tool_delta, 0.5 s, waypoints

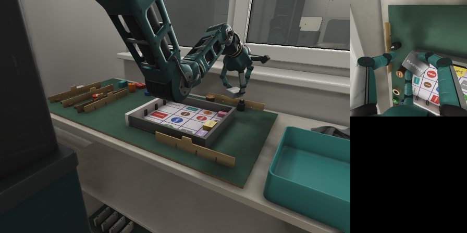R 243 257 802, 23 93 30, -79 36 -50, 53, tips 0 -39 152, 28 16 153, -28 16 154. Base. Camera 407, 0 43 90, 100 -1 0

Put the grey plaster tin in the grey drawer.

R484697470500497459486i494497499m507496498
